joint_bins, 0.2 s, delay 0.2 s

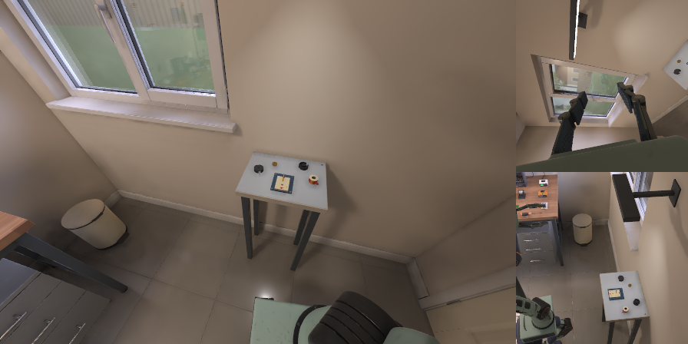R joints -45 -29 31 65 131 -88 103, 166 188 775, 95 25 -19, -5 -49 -87, 70. Torso joints 294. Base. Camera 2 145 585, 73 9 -68, 13 -99 0

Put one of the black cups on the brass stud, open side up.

114 115 104 147 133 130 108 129 128 128 128 128
